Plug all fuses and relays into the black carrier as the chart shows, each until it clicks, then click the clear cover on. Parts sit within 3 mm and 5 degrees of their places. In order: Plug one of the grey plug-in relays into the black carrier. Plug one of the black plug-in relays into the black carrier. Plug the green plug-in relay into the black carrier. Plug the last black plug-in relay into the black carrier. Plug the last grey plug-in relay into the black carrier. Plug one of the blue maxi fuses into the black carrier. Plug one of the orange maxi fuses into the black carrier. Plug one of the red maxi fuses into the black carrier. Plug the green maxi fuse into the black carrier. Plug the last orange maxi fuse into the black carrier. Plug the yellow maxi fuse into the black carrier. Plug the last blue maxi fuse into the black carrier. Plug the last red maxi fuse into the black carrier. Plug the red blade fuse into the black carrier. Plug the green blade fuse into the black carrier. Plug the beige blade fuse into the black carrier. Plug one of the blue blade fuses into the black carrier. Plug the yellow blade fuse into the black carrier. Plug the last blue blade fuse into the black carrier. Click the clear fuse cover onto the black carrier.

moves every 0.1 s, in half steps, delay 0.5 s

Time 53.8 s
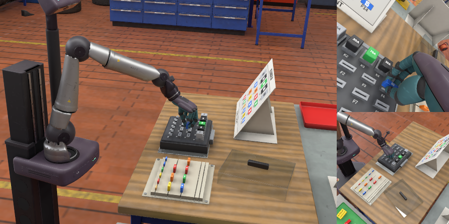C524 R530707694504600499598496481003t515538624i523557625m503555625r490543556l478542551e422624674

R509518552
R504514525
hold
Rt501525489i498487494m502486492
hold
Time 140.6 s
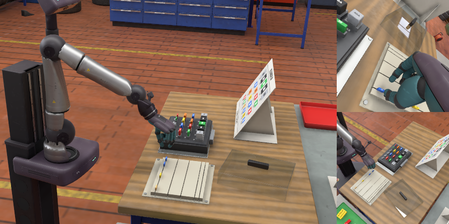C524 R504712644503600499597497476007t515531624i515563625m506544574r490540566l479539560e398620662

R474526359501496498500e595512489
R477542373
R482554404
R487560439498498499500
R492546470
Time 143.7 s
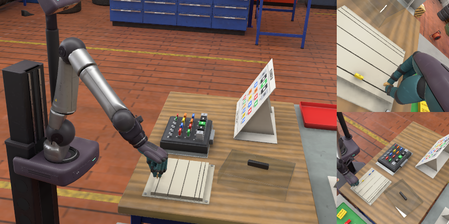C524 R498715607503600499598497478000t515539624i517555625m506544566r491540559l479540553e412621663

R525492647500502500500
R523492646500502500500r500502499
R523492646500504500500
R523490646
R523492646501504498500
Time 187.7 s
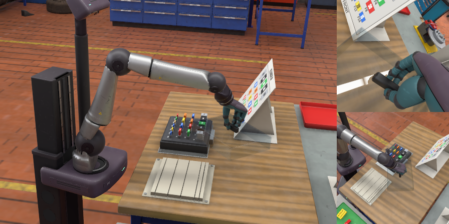C524 R566691659500600500588500548010t515532624i523558625m505558625r490543556l478541551e454623644

R413494609501550498500
R416496608501550498500
R418502605501550498500
R432520588500542500500
R449546563
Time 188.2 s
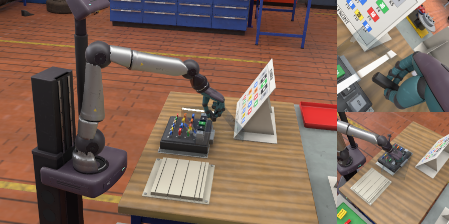C524 R549690681500600500599500516011t515532624i523558625m505558625r490543556l478541551e438620647

R469562537
R484566516
R491552507
R497532501
hold
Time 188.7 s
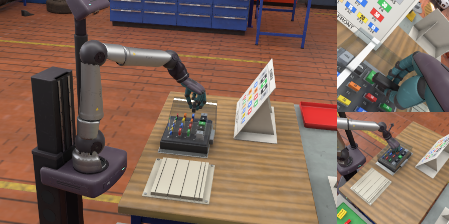C524 R533692701500600500599500485010t515532624i523558625m505558625r490543556l478541551e438620649

hold
hold
hold
R498498499501496498500
R498500499501492498500t500522492m500488494
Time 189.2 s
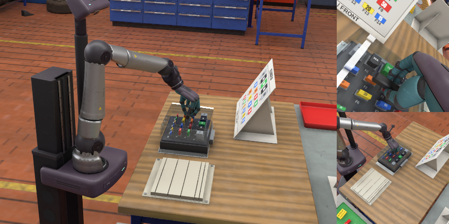C524 R530702705500600500598500482011t515532624i523558625m505558625r490543556l478541551e440620651

R498502499
R498504499
R498506499
R498508499
R498510499
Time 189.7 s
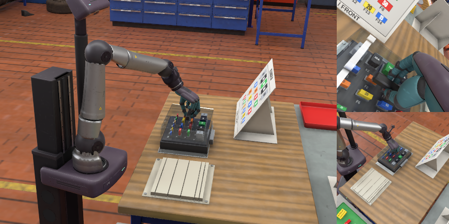C524 R531703705500600500599500483011t515532624i523558625m506558625r490543556l478541551e440620651

R497512498
R497518498
R497526498
R498534499
R498542499t504523491m499489495
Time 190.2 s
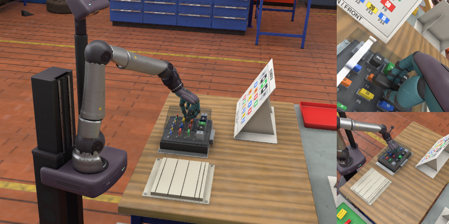C524 R531705705500600500599500485011t514532624i523557625m506558625r490543556l478541551e440620651

hold
R498538499
R497528498
R497518498
R497514498
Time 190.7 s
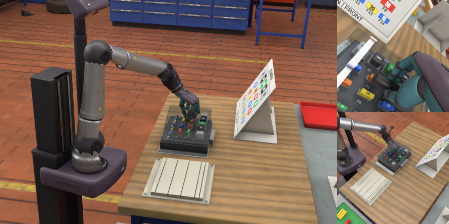C524 R531705705501600501599499485010t514532623i523557625m506558625r490543556l478541551e441620651

hold
hold
hold
R497512498
R497510498
R496510495
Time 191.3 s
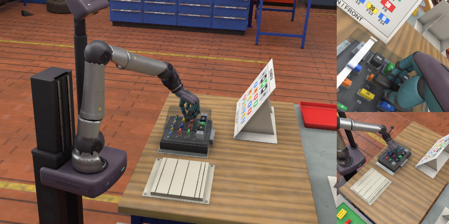C524 R531705705501600501599499485011t514532623i523557625m505557625r490543556l478541551e441621651

R497510494
R500510493
R501510494
R502510497
R502510501
R501510503
R498510503
R494510503
R493510500
R492510498
R491510495
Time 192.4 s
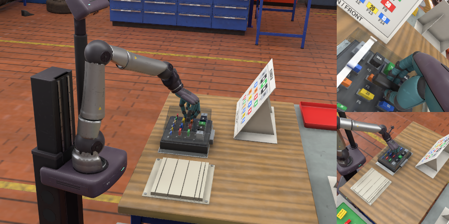C524 R531705705501600501599499485010t514531623i523557625m505557624r490543556l478541551e441620651

R495510492
hold
R499512495
R499514497
R498522499
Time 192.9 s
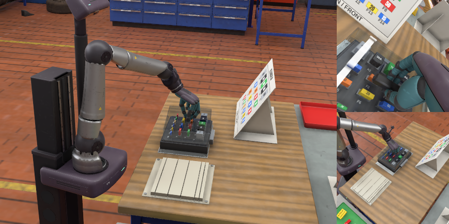C524 R531705705501600500599499485010t514532623i523557625m505558625r490543556l478541551e440620651

R498530499
R498540499
R498546499
hold
R498544499
R497530498
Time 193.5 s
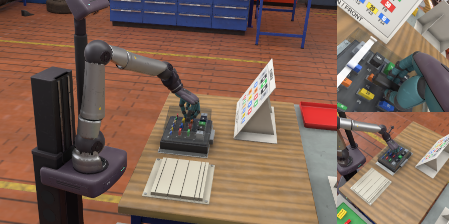C524 R531705705501600501599499486010t514532623i523557625m506558625r490543556l478541551e441620651

R497518498
R497514498
hold
hold
hold
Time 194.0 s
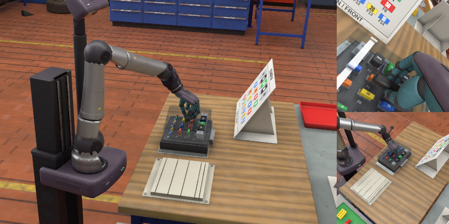C524 R531705705501600502599499486010t514532623i523557625m505557624r490543556l478541551e441620651

hold
R497506498
R497498498
R497488498
R497480498
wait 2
R498492499
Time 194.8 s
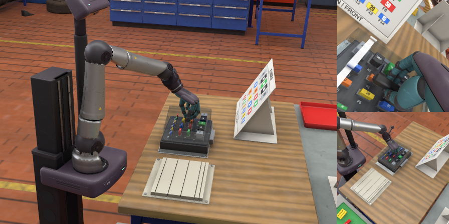C524 R531705705501600501599499485010t514532623i523557625m505557625r490543556l478541551e441620651

hold
hold
hold
R499500497499502497500
R499504497499504497500
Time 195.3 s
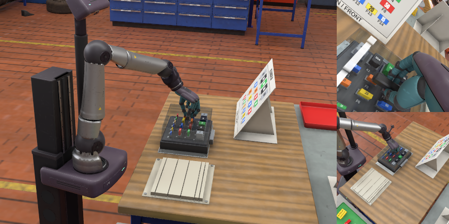C524 R530703705500600500599500485011t515532623i523558625m506558625r490543556l478541551e440620651

R499506497499504497500t502523492
R498508499
R497508498
R497510498
R498510499
R498512499
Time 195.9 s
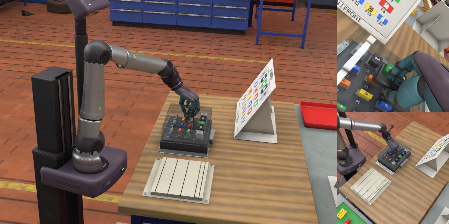C524 R531703705501600500599499484011t515532623i523558625m506558625r490543556l478541551e440620651

R498516499
R498520499
R499526497
R499532497
R499532497
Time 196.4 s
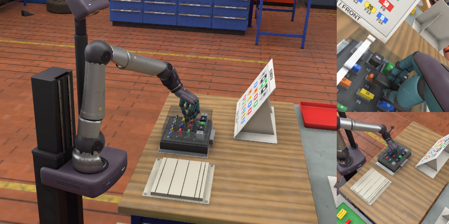C524 R531705705502600500599498483011t515532624i523558625m506558625r490543556l478541551e441620651

R499528497
R499518497
R499506497
R499504497
hold
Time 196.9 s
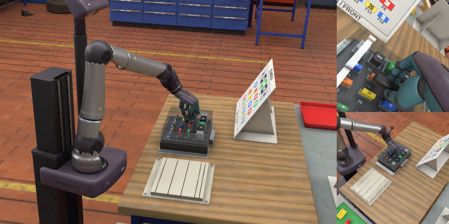C524 R530706705502600501599498483010t514532624i523558625m505557625r490543556l478541551e441620652

hold
hold
R499504497t502518494i499492497m500492496
R499502497t501506499i500497499m500497499
R499500497t500499500i500501500m500501500
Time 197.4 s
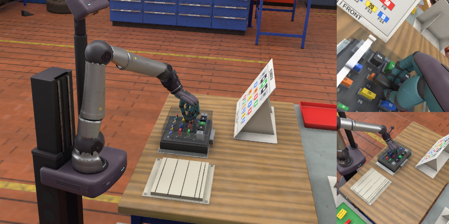C524 R530706705502600500599499483010t515532624i523558625m505557625r490543556l478541551e441621652

R499496497t500497500i500503500m500503500
R499482497t500495500i500505500m500505500
R498464496t500484500i500518500m500519500r500498504l500500503
R496430495t500478500i500524500m500524500l500499503
R489404491t500484500i500519500r500498507l501498506
R474390480t500493500r500500504l500499503
R461392468m501502500r500500502
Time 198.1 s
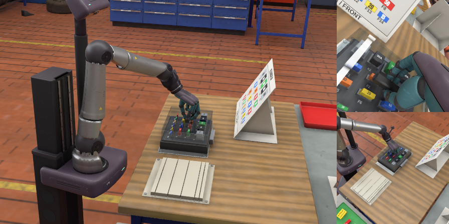C524 R531705705502600500599498483017t515528624i524561625m506561625r490543556l478541551e441621652

R457414463r500500502l500500502
R462440466
R474466478500500500500r500500502
Rr500500502l501500502
hold
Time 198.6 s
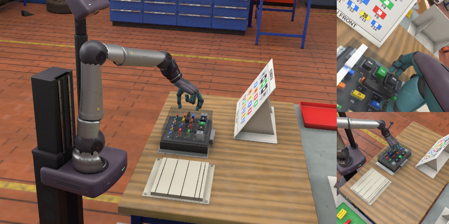C524 R528689703502600500599498483060t515509624i524584625m506584625r490541562l478540556e434620646

Rr500499501
hold
hold
hold
hold
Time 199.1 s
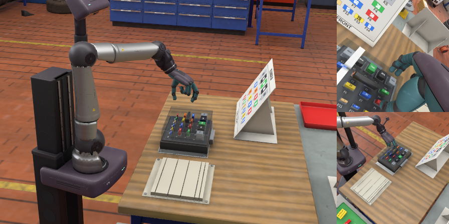C524 R523681698502600500599498483060t514509624i524584625m507584625r490541565l479539559e428620641

hold
hold
hold
hold
hold
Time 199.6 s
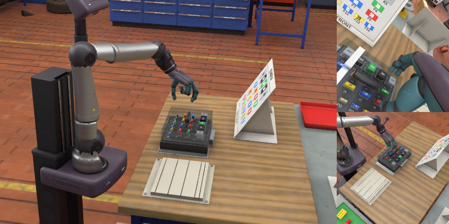C524 R523681698502600500599498483060t515509624i524584625m507584625r490540566l479540559e428620641

hold
hold
hold
hold
hold
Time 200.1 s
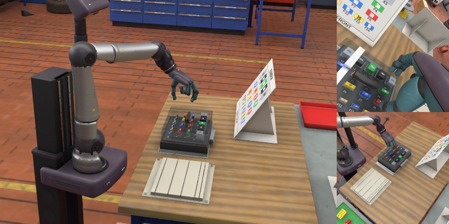C524 R523681698502600500599498483060t515509624i524584625m507584625r490540566l479540559e428620641

done
